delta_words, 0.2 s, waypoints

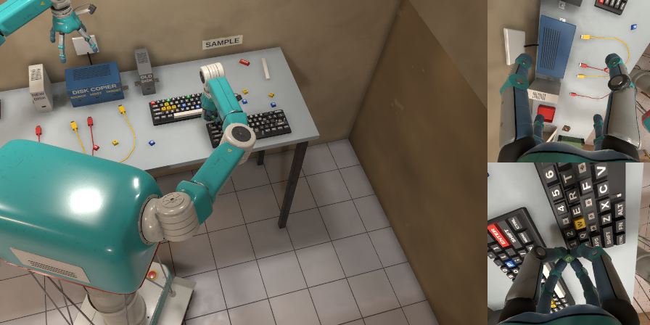R -51 1321 1073, 0 100 0, -74 0 -67, 12, tips 0 -13 122, 12 0 121, 0 12 121, -13 0 121. L -499 1073 1154, 0 100 0, 97 0 -26, 126, tips 0 73 123, 73 0 123, 0 -73 123, -73 0 123. Base. Camera 2194, 4 83 55, 100 -5 0

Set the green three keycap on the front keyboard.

R right 30 away 2 cw 18 close 12t500501499i497500499m500497499r503500499 L right 0
